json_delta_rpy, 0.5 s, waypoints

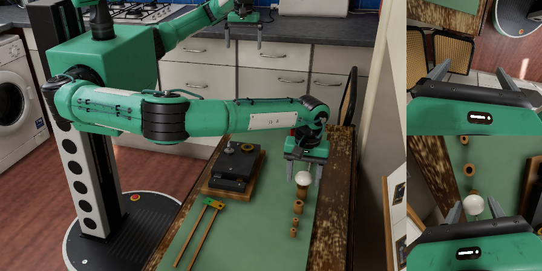R 726 -142 820, 0 0 -100, -100 -3 0, 63. L 418 368 1021, 0 0 -100, -100 -5 0, 110. Base. Camera 786 -1013 1469, -32 80 -51, 94 35 -5

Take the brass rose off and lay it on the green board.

{"right": {"position": {"x": -3.9, "y": 2.2, "z": 36.4}, "rotation": {"roll": 0.0, "pitch": -0.3, "yaw": 0.2}}, "left": {"position": {"x": 0.0, "y": 0.1, "z": 0.0}, "rotation": {"roll": 0.1, "pitch": 0.0, "yaw": 0.6}}, "base": {"forward": -0.1, "left": 0.0, "turn_left": 0.0}}
